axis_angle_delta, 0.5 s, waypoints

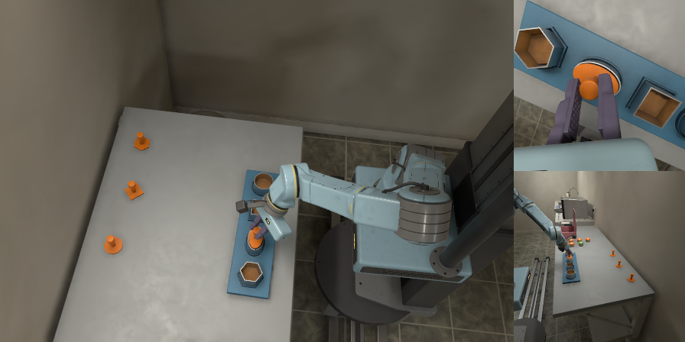R 477 185 102, 42 27 -87, 56 -83 2, 18. Base. Camera 498 733 1276, -1 -52 -85, -99 -8 6

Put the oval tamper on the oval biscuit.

position: 0.0 0.0 -1.2; gripper: 1.0
base: 0.0 0.0 0.0
